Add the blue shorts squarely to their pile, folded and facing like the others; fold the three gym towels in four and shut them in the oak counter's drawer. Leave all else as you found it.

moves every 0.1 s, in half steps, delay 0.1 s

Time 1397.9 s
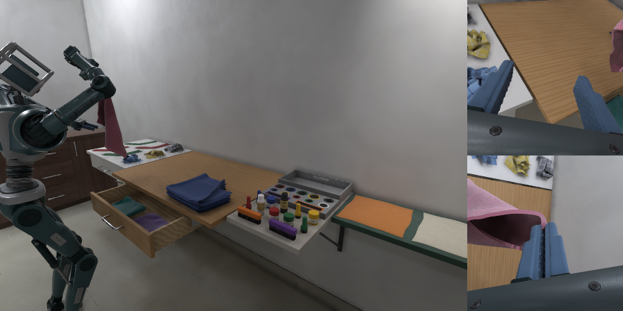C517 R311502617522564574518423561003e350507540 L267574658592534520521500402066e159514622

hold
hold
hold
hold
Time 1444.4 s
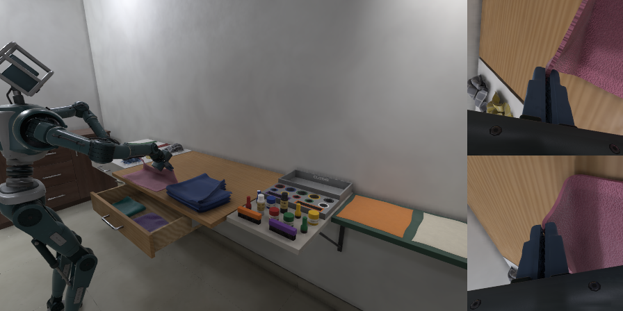C517 R408625583527573562451567444003e370567479 L340624643566558548461581456002e254542644

R485518478 L482516473
R485518478 L482518473
R485518478 L481520475
R485518478 L481520475500500502500e493526507
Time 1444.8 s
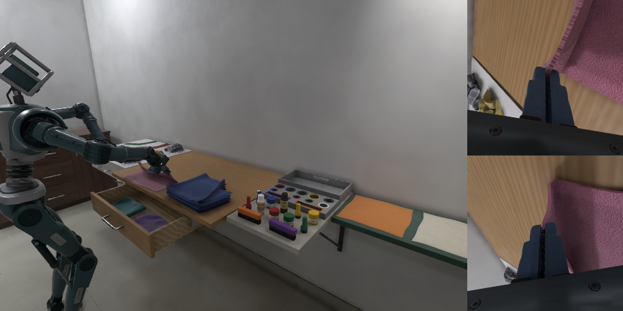C517 R404628578528573563451567444003e368567475 L336628637565559548460580455002e255545644

R485520480 L483520475e486536510
R485520480 L483520477e491528507
R485522480500500500500 L483520477498502500500e498522500
R485518482 L485518478e500512500
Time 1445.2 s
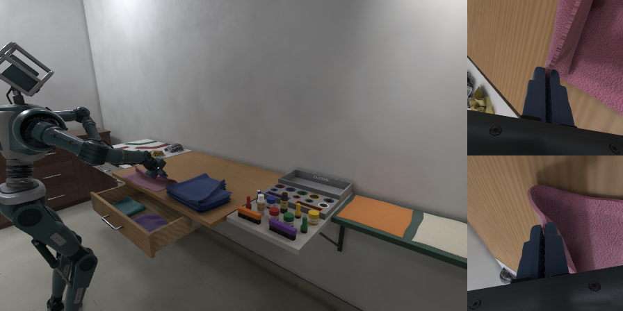C517 R401633573528573563451567444003e367567471 L332633632565560548460579455002e253551645

R485520480 L483522479500500502500e502516498
R487522482 L485522482500500502500
R492514489 L492514489
L497504495
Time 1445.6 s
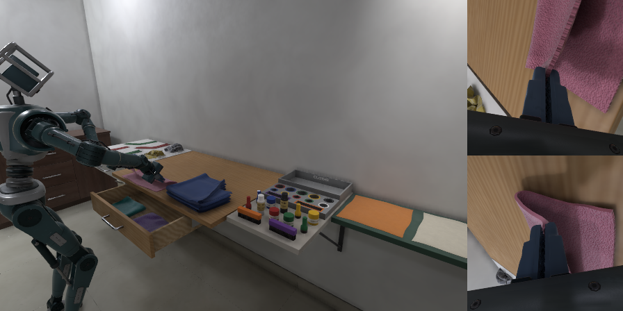C517 R398637569528573563451567444003e365567468 L328637628564561547459579454002e254555644

hold
hold
R495508495 L495506495
R488514488 L487514490
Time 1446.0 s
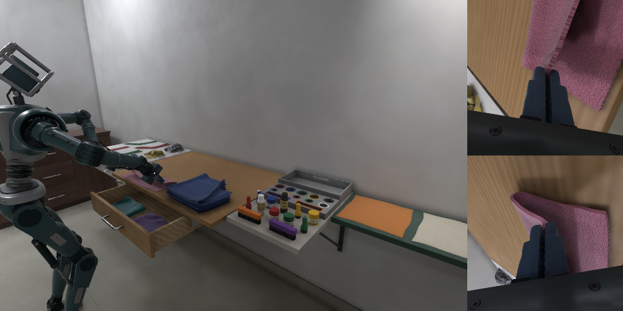C517 R397637569528573563451567444003e365567468 L328637627564561547459579454002e254555644

R484518486 L484518487
R484516486 L485516490e490528503
R484516486 L485516490e485532504
R486516486 L483516489e488528502
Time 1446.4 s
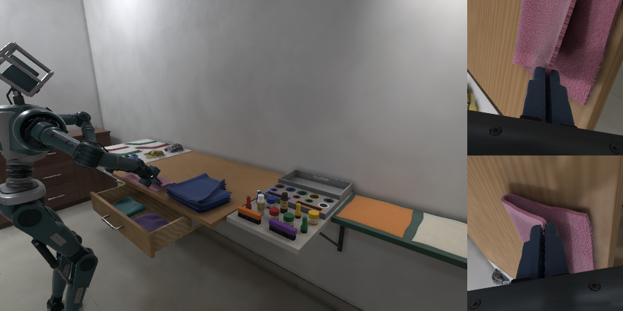C517 R395640566528573563451567444003e364567466 L325640625564561546459579454002e253559644

R486518486 L484516487e492522501
R486516486 L485516490
R491510491 L491510495
R496504497
